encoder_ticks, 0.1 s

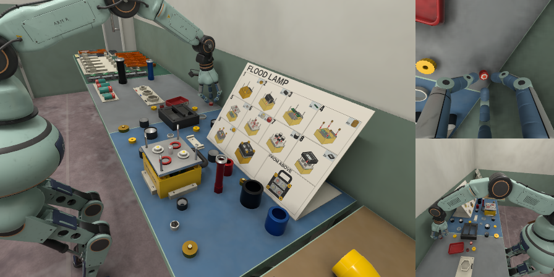R joints -3 55 59 -1 45 4, 688 36 35, 22 1 -98, 98 -1 22, 27, tips 0 -22 146, 19 11 146, -19 11 147. Torso joints 255. Base. Camera 124 -820 459, 46 71 -53, 85 -52 5
2013,2669,2714,2035,2564,2096,27,0,-22,146,19,11,146,-19,11,147,255,0,0,2048

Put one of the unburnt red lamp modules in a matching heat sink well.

2013,2686,2707,2035,2553,2097,27,0,-21,146,19,11,146,-18,11,146,255,0,0,2048
